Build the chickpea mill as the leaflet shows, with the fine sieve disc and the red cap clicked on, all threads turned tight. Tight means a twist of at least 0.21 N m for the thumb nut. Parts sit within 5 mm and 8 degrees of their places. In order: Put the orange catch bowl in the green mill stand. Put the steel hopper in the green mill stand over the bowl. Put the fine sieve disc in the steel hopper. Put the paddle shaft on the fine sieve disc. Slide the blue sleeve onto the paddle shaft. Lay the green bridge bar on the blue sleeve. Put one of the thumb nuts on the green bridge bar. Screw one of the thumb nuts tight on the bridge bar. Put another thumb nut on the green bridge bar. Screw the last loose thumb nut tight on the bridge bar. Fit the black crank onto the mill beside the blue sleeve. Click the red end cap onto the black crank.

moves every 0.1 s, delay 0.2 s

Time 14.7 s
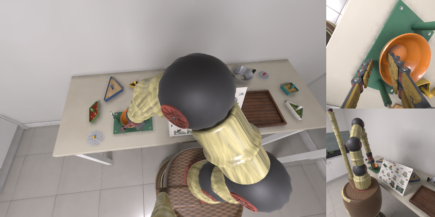C562 R458698329484596521437474573037e511542281

R501489499
R501479499
R501465499
R501455499
R501448499
R502446502
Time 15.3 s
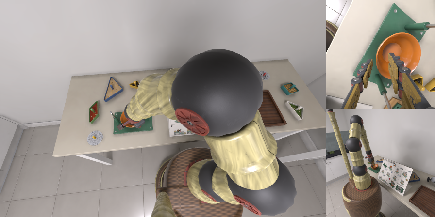C562 R459688329484596521437473573037e516537277

R507450512499500499500
R513458524
R520471536498501499500
R525484544
R527493547499501498500
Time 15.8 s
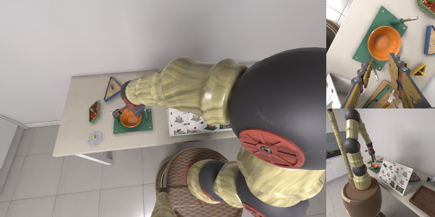C562 R462663336484597520437474573037e529529268

R528498547499501498500
R528501546499501498500
R529503546
R531504545500501498500
R533506542499501498500
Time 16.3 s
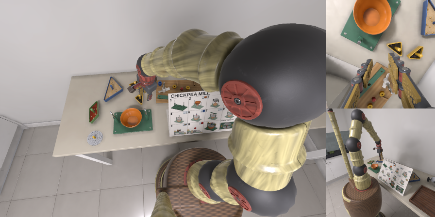C562 R476661361486598517437478575037e529530277

R536506540
R540506538500501498500
R543506535499501498500
R544506531
R546506529499501498500
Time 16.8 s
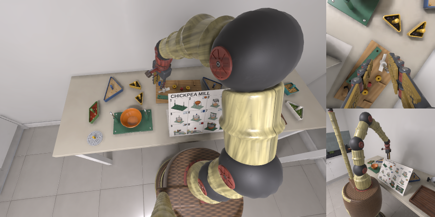C562 R494665383489598514438482576037e530534292

R548506526
R549506524499501498500
R550506522499501498500
R551507520499501498500
R552507518499501498500
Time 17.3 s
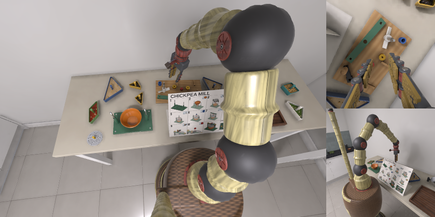C562 R519669397491599511438486578037e537539304

R552506516499501498500
R552506514499501498500
R553506514499501498500
R553505513499501498500
R553505511499501498500
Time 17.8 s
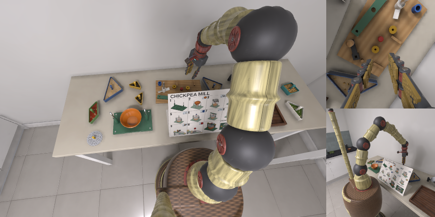C562 R543673406493599508439489579037e546544313

R553505510499501498500
R552506510499501498500
R552506511499500498500
R552506510499500498500
R551506510499501498500
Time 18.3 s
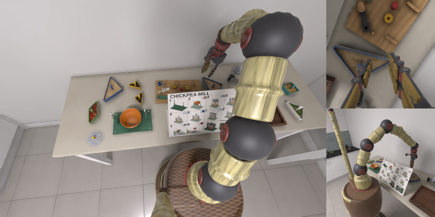C562 R574677413496600505440493580037e558551321

R550506510499501498500
R549507510498501498500
R549508510
R547508509499501498500
R545509508
